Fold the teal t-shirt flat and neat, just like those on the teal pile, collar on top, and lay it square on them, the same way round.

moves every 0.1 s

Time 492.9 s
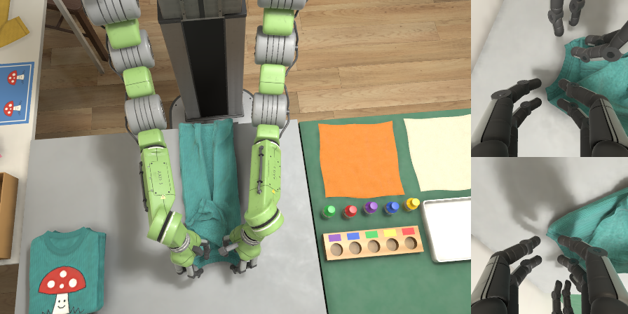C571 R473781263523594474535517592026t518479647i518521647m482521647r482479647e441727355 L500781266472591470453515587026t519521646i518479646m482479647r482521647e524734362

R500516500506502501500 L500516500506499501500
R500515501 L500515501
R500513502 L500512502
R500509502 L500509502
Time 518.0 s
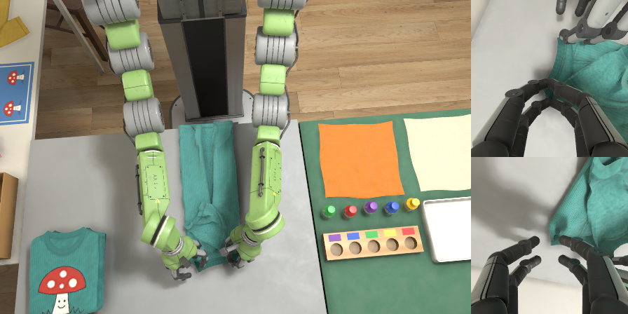C571 R468783261522593472580499560029t518477646i518523647m482523646r482478646e439730355 L500782268472592473452511587000t519502646i518493648m482496647r482509645e524734362

R499507501500506498500t500501501i500498500m500499500r500501500
R500510501
R500511501i500499500
R500509502
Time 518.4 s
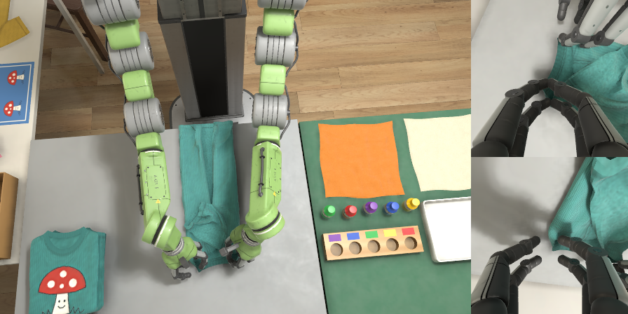C571 R468788261522593470584497554026t518478647i518521647m482522646r482479646e439731356 L500782268472592473452511587000t519502646i518493648m482496647r482509645e524734362

R500505501
hold
hold
hold
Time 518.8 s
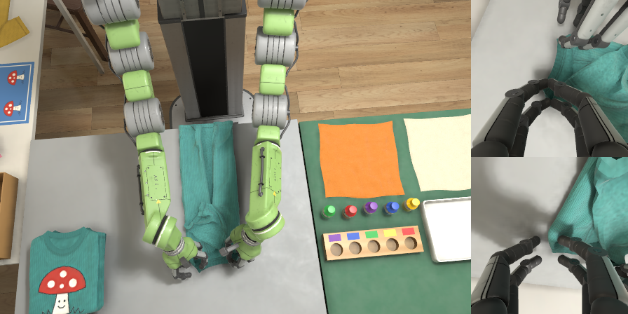C571 R468789261522593470584497554026t518478647i518521646m482522646r482479646e439732356 L500782268472592473452511587000t519502646i518493648m482496647r482509645e524734362

hold
hold
hold
hold
hold
hold
hold
Ri500501501
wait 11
Ri500501500
hold
hold
R500501501t500502499i500499500m500499500r500501500
R501501502t500506499i500496500m500496500r500504500
R501502502t500505500r500504500
Rt500504500i500496500m500496500r500504500
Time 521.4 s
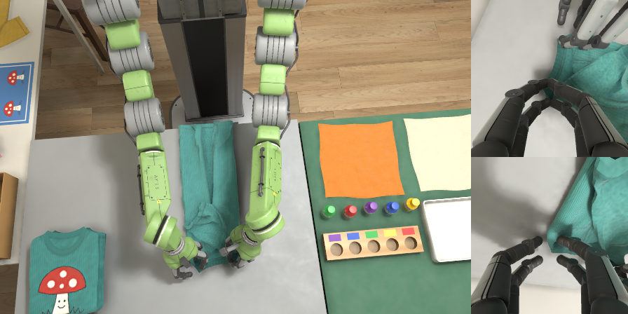C571 R468789262522593470584497554019t518483646i518519646m482519646r482481646e439732356 L500782268472592473452511587000t519502646i518493648m482496647r482509645e524734362

R500502501t500504500i500496500m500496500r500504500
R500503501t500505500m500496500r500504500
Ri500497500m500496500r500504500
Rt500504500i500497501m500496500r500505500
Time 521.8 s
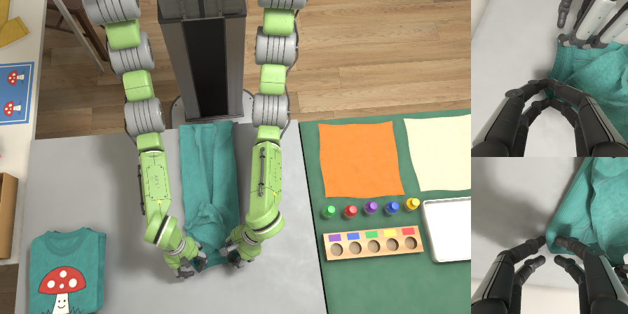C571 R469789262523593470584497554012t518487646i518516646m482515646r482485646e439732356 L501782268472592473452511587000t519502646i518493648m482496647r482509645e524734362

Rt500504500m500496500
Rt500504500i500497501m500496500r500505500
R500503501499500501500t500504500i500496500m500496500r500505500
Rt500505500m500496500r500505500
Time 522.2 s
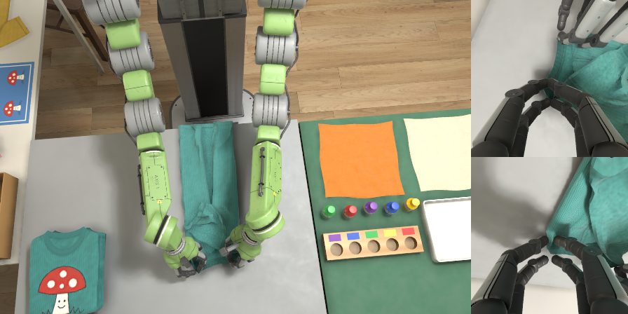C571 R469789262522593470584497554005t518492647i518514646m482510646r482491647e439732356 L501782268472592473452511587000t519502646i518493648m482496647r482509645e524734362

Rt500505500i500501500m500496500r500505500
Rt500505500m500495500r500505500
Rt500505500i500501501m500495500r500505500
Ri500502501m500494499r500506499
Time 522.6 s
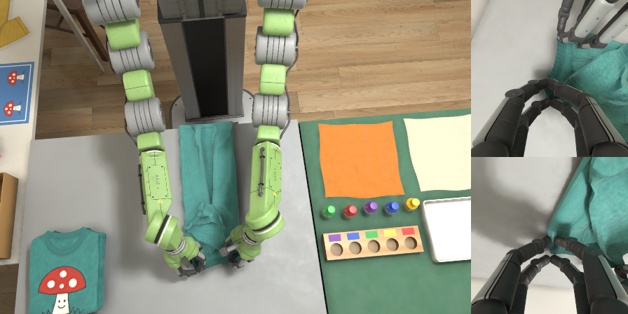C571 R469789262522593470584498554001t518497647i518514646m482507648r482494648e439732356 L500782268472592473452511587000t519502646i518493648m482496647r482509645e524734362

Rm500493499
R500503502t500513493i500484494m500481490r500520490
Rt500524484i500468483m500466477r500535476
Rt500532476i500457471m500456463r500545462
Rt500531477i500457472m500457465r500544463
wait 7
R499500502
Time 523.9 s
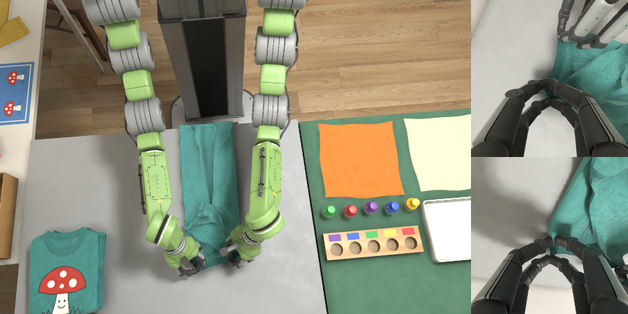C571 R469789262522593470584498554000t518499647i518515645m482505647r482496647e440732357 L500782268472592473452511587000t519502646i518493648m482496647r482509645e524734362

R500496502
R500492502e500494499 Le500500499
R500487503500499500500t500529480i500460476m500460470r500541468
R500485503500498500500t500523485i500468483m500467478r500534477
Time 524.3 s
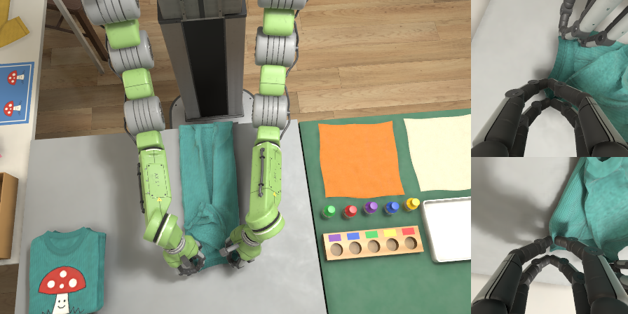C571 R469786262522593470584498555000t518499647i518515645m482505647r482496647e439730357 L500782268472592473452511587000t519502646i518493648m482496647r482509645e524734362

R500486503500498500500t500517490i500476489m500475485r500526484
R501489503500498500500t500516491i500478491m500477487r500524486
R501492503
R500495502500499501500
